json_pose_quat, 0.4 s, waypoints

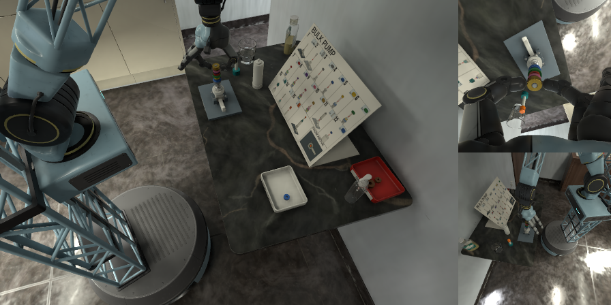R 569 151 913, -1 -1 -100, -71 70 0, 30, tips 0 -28 158, 30 124 157, 0 25 160, -30 124 157. Camera 202 -561 1551, 27 48 -83, 84 -54 -4
{"arm": {"position": [0.569, 0.151, 0.913], "rotation": [0.004, 0.386, -0.923, 0.002], "gripper": 0.030, "thumb": [0.000, -0.028, 0.158], "index": [0.030, 0.124, 0.157], "middle": [0.000, 0.025, 0.160], "ring": [-0.030, 0.124, 0.157]}}

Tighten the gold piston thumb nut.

{"arm": {"position": [0.570, 0.149, 0.913], "rotation": [0.007, 0.699, -0.716, 0.003], "thumb": [0.000, -0.029, 0.158]}}
